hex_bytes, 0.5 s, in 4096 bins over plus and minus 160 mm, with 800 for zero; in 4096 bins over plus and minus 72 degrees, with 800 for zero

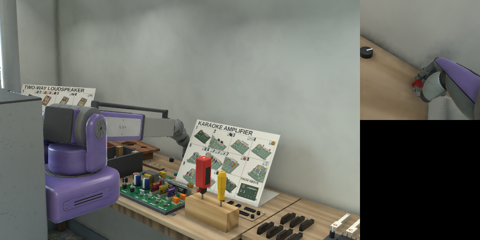R 67 618 1899, 0 100 0, 80 0 60, 13, tips 16 34 121, 24 62 123, 5 63 123, -8 30 73, -17 30 64. Base. Camera 646, 1 21 98, 100 -3 0

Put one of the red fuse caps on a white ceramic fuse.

9E258B54E7F98036BBFFF8008008007FD7F17FF8008008008047F27BB8018077CB800800800
